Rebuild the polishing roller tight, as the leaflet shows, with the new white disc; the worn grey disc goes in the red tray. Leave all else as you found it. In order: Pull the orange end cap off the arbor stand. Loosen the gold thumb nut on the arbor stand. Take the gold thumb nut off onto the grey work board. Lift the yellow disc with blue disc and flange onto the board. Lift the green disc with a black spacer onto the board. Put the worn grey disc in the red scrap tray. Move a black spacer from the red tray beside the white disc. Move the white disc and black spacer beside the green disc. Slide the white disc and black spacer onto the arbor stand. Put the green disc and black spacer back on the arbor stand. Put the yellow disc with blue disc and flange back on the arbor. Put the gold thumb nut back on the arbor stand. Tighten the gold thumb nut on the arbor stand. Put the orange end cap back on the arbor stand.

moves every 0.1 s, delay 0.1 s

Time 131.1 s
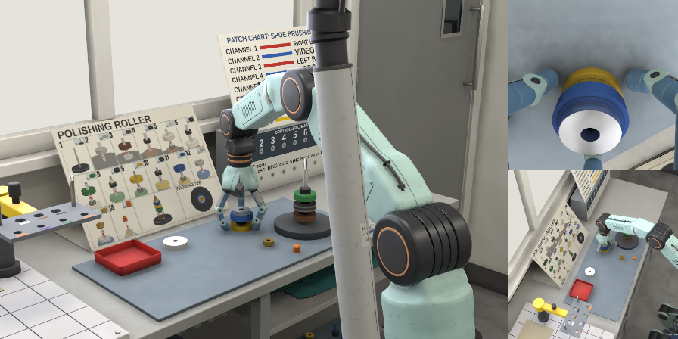C517 R493662652500600500413500549068t500456646i536521646m464521647e531567581

Rt500501500
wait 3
R500494500
R500483500
R500473500
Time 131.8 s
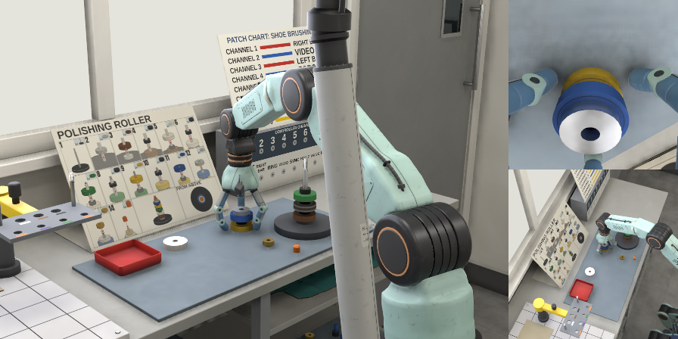C517 R493661652501600500413500549070t500457646i537521646m463521647e531566580

R500466500
R505468497503500499500
R515474492507500496500
R523480487511500493500
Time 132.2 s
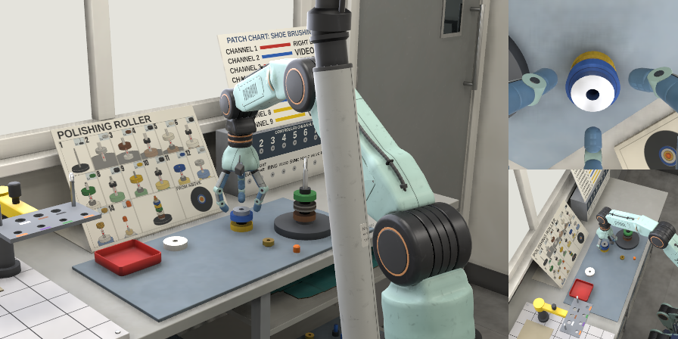C517 R493649652501600501413500549070t500457646i537521646m463521647e533560577

R526485485514500492500
R528487484515499491500
R529488483515500490500
R528489485514500491500
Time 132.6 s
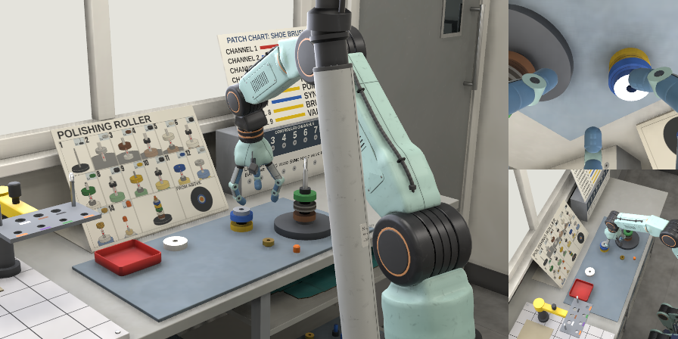C517 R504641648510598519413499549070t500457646i537521646m463521647e538545563

R524490487511500493500
R517492491506500496500
R508497496
hold
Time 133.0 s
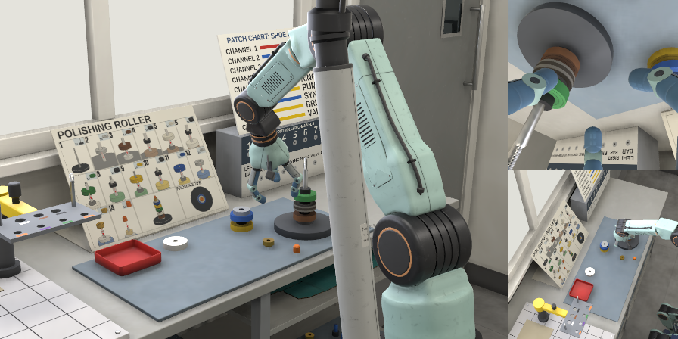C517 R516636642520591537412500548070t500457646i537521646m463521647e543537553

hold
R499500500
Rt500480500i489494501m511494501
Rt500482501i492496503m508495503
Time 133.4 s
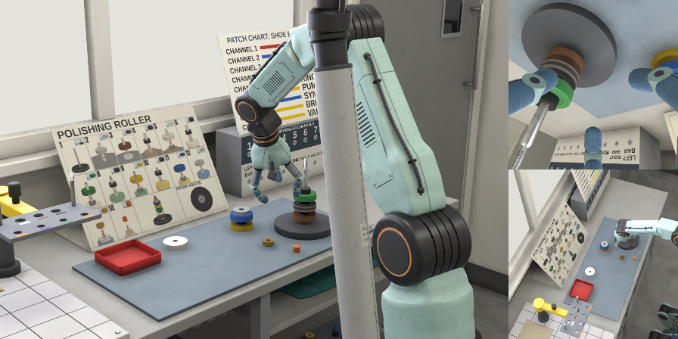C517 R516636642520591537412500548070t500457646i537521646m463521647e543536553

Rt500484501i492495503m509495503
Rt500490500i490494501m510494501
Rt500491500i488493499m513493499
Rt500491500i487492498m514492498
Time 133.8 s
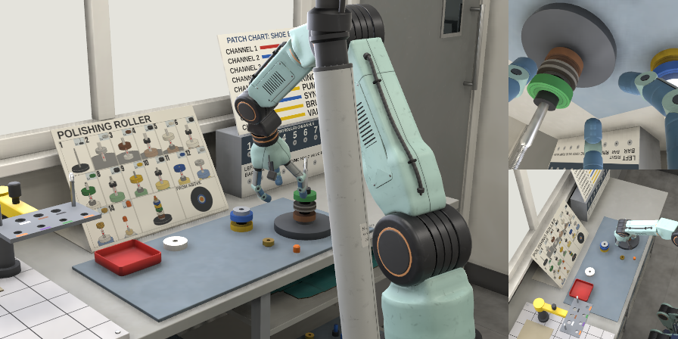C517 R516636642521591537413500548068t500437648i528516649m472516650e543536553

Rt500492500i488493498m512493498
Rt500492499m507496498
Rt500492499
hold
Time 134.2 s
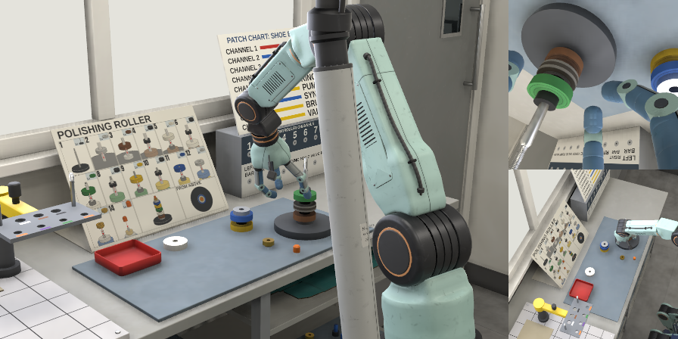C517 R516636642521591537413500548054t500426647i514508647m487508648e543536553

hold
hold
hold
R506504510t500497499
R512508520
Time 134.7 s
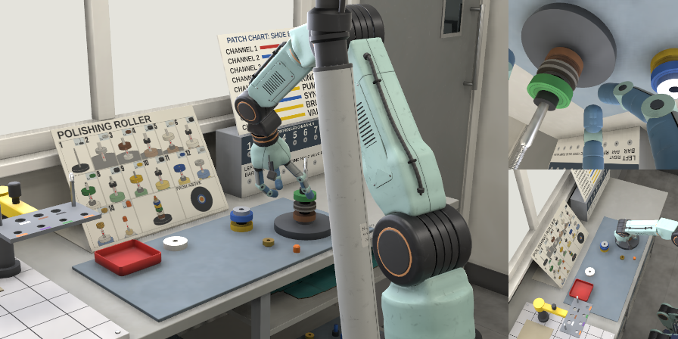C517 R516636642520591537413500548055t500420646i512507647m488507647e543536553

R515511526
R516512526t500499500
R515509519
R513506511501500500500
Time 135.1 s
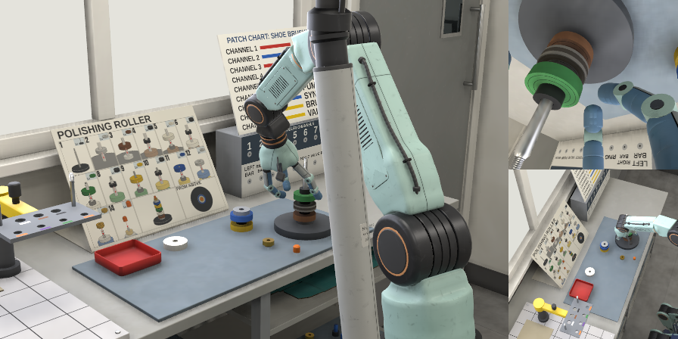C517 R522640652521591536413500548057t500418646i512507647m488507647e542541560

R508503504
hold
hold
Rt500503500i497498500m503498500
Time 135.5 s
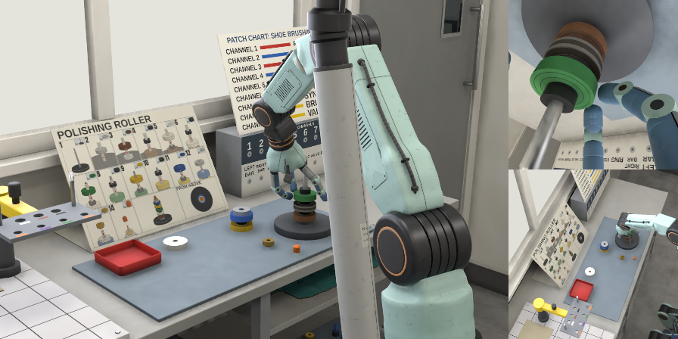C517 R526642655521591537413500548057t500417646i512507647m488507647e543542562

Rt500512504
Rt500512504i497498500m503498500
Rt500513503i497498499m503498500
Rt500513503
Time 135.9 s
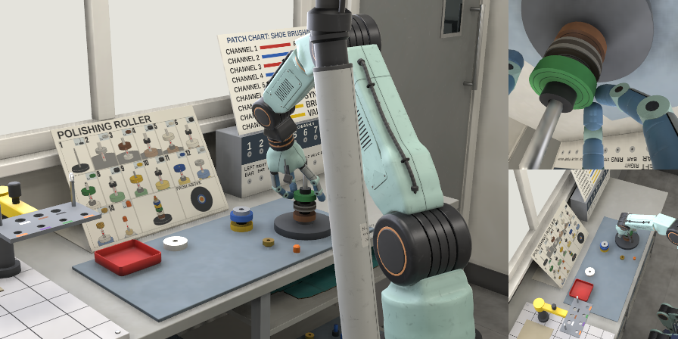C517 R526642655521591537413500548046t500428649i509505647m491505647e543542562

Rt500513502m502499500
Rt500513501i498499499m503499499
Rt500513501i497499499m504498498
R500500501t500513501i497498500m505496498
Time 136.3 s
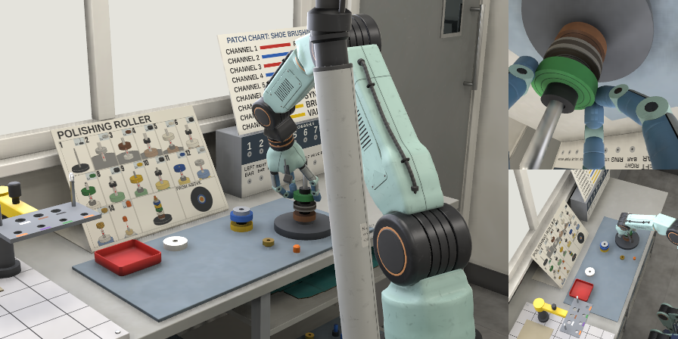C517 R526642655521591537413500549037t500439651i508506647m492506647e543542562

Rt500513500i498496500m504494497
Rt500514501i498495500m504492497
Rt500514500i497493497m504491496
R499499501i498492497
R500495500
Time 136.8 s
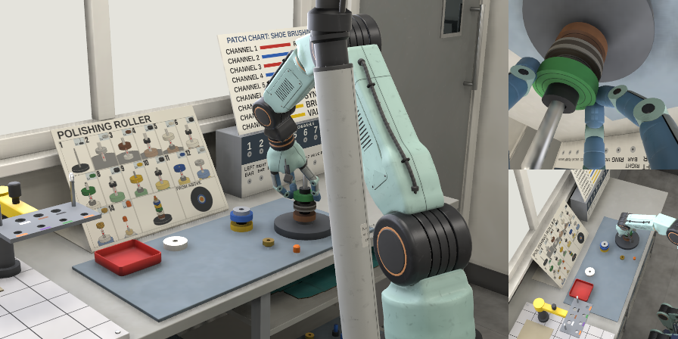C517 R526642655521591537413500549036t500440651i508506648m492506648e543542562

R501488499
R501480499
R501475500
R501471500
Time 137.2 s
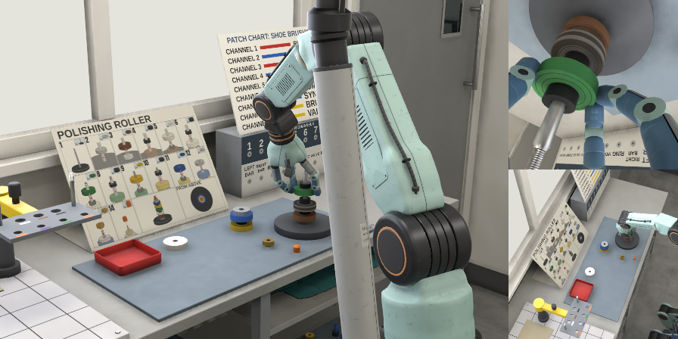C517 R526637654521591537413500548036t500441651i508505648m492506647e544540560

R500469500
R501468500
R501468500
R501472500
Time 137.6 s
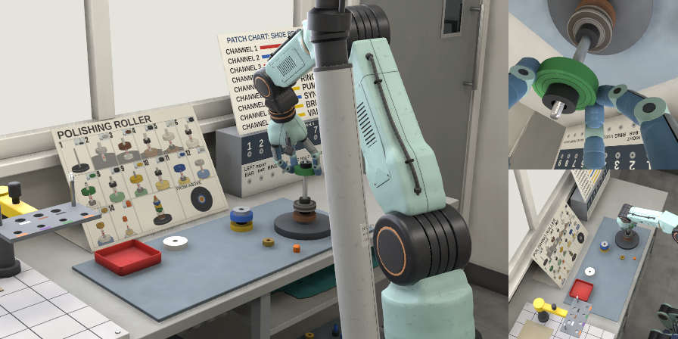C517 R526624654520591537413500548036t500441651i508505648m492506647e546537556

R498477500
R491484501
R482490501
R471499502
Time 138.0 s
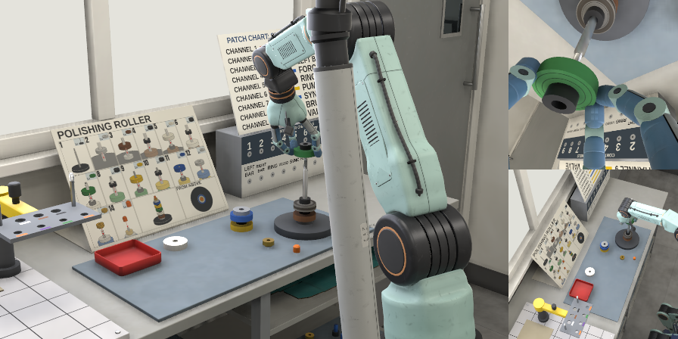C517 R525613654520591537412500548036t500441651i508505648m492506647e547535554

R461508502
R456516502
R455521502
R458526501
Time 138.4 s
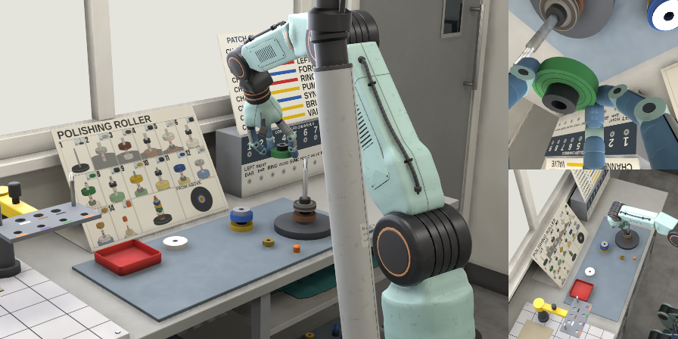C517 R509616655521591537413500549036t500441651i508505648m492506647e540540558

R461531501
R467533501
R473532501
R482527501
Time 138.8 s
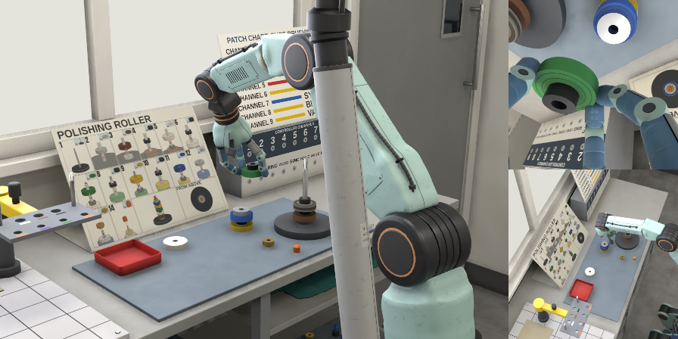C517 R493629655521591537413501549036t500441651i508505648m492506647e530550564

R491520500
R497511500
hold
hold
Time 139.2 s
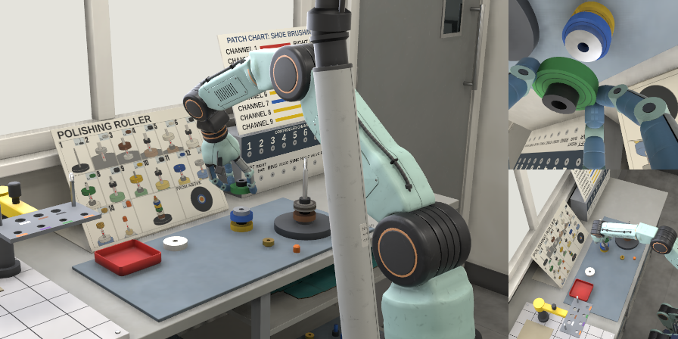C517 R487638655521591537413500549036t500441651i508505648m492506647e526555567

hold
R499510499
R498520498500501500500
R497522499
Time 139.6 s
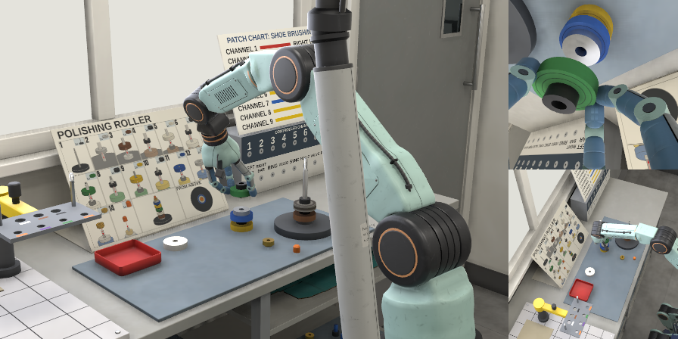C517 R487639655520591537413500549036t500441651i508505648m492506647e526555567

R498518499
R500514499
R500511500
R500507500
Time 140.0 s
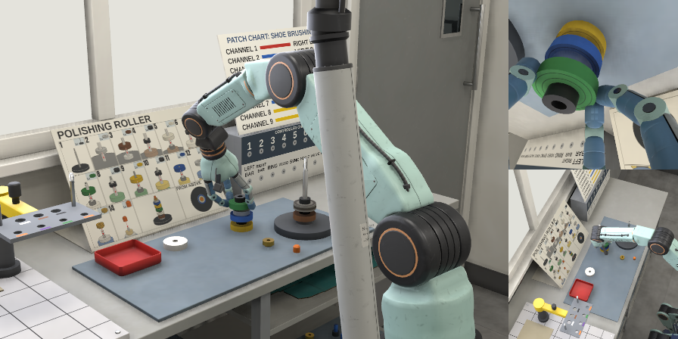C517 R486648654521591537413500549036t500441651i508505648m492506647e524558568

hold
hold
hold
Rt500489498i503502500m497502500
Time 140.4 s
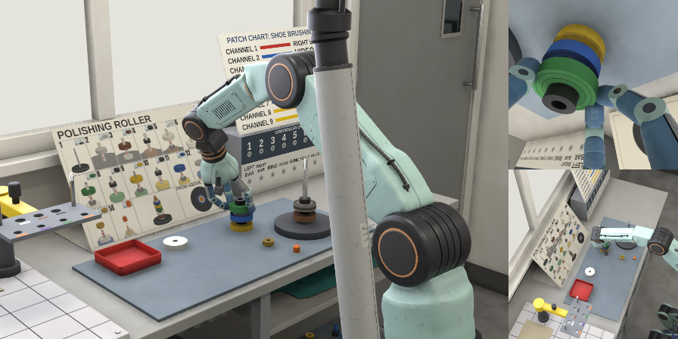C517 R486649654521591537413500549036t500441651i508505648m492506647e524558569

hold
Rt500489498
Rt500489497i503502500m497501500
Rt500491498i503501500m497501500
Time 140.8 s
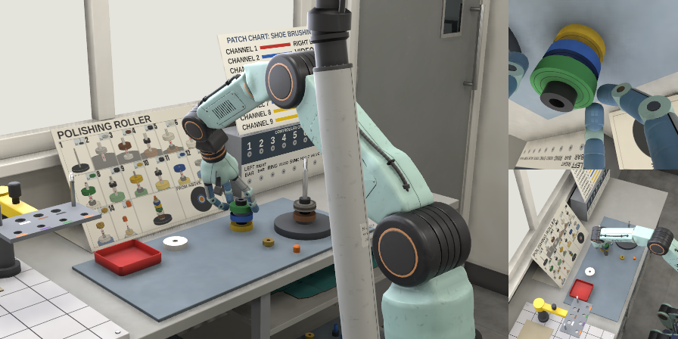C517 R486649654521591537413500549048t500430649i511507648m490507647e524558569

hold
Rt500496499i502500499
Rt500496499
Rt500496499
Rm499500499
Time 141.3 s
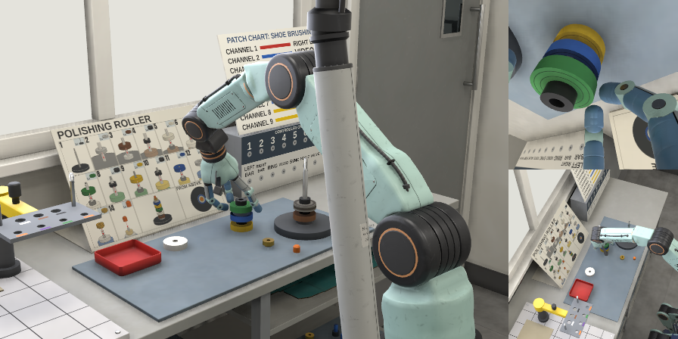C517 R486649654521591537413500549056t500421647i513507647m487508647e524558569

hold
hold
R496497498t500503500
R491494495
R488490487
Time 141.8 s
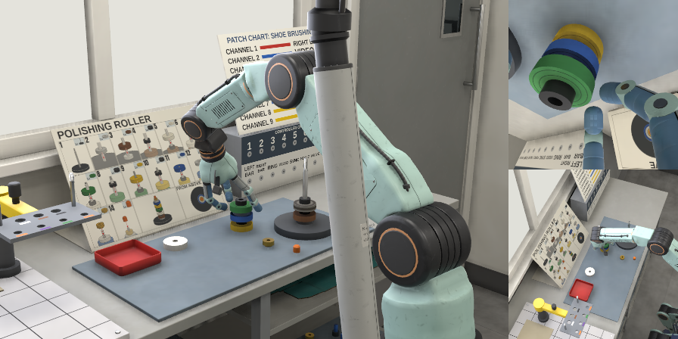C517 R485649654521591537413500549058t500419646i513507647m487508646e524558569

R488488481
R496485480
R506483483
R523484487
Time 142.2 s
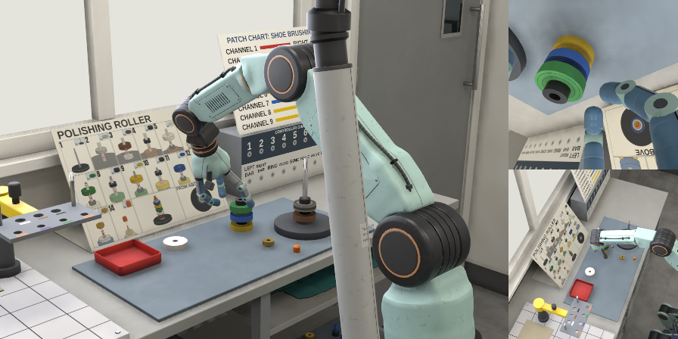C517 R482644647521590537413500549057t500421646i513507647m487508646e524554564

R537487491
R545494494
R547502496
R545508496
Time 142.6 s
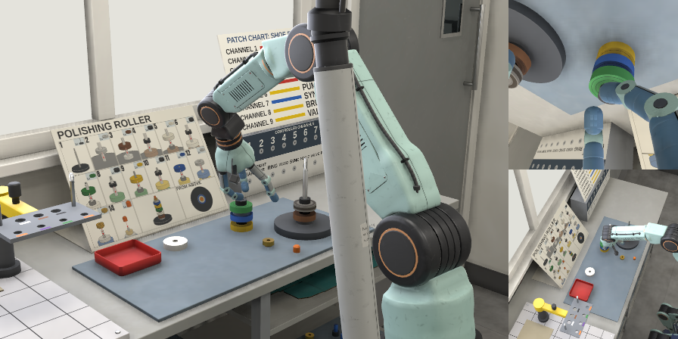C517 R496639643520590537413499549057t500421646i514507647m487508646e533544558

R541510496
R532508496
R521504497
R511501498
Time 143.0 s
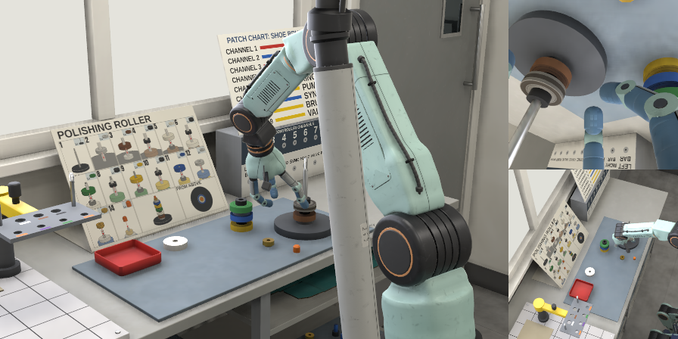C517 R514642642521591537413500549057t500421646i514507647m487508646e540539556

hold
R500500500
hold
R500501501t500499500
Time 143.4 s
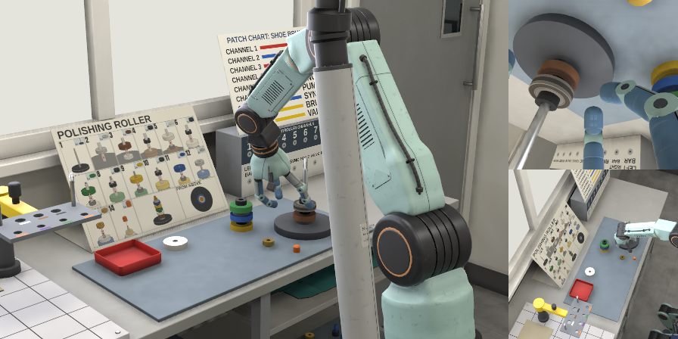C517 R516642641521591537413500549057t500421646i514507647m487508646e541538555

R504503507
R508506515
R511508520t500499500
R512509520t500499500
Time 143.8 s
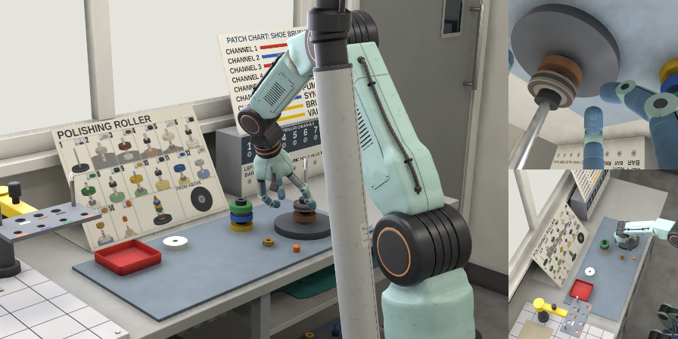C517 R519644646521591537413500549058t500420646i514507647m487508646e541539557

R512508520t500498500
R512508519
R511506513
R509504505
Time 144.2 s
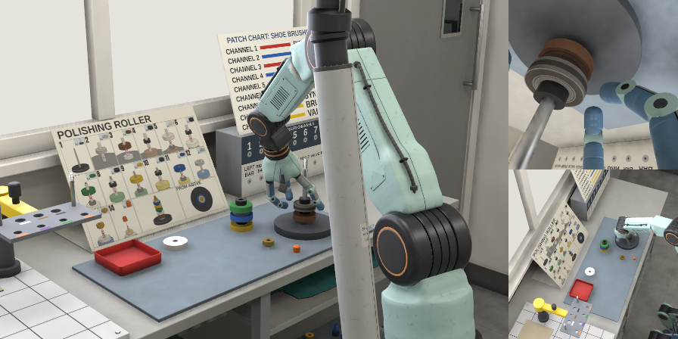C517 R524648654521591537413500549060t500418646i514507647m487508646e541543564

R505501501
hold
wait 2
Rt500507502i497498500m503498500
Rt500512504
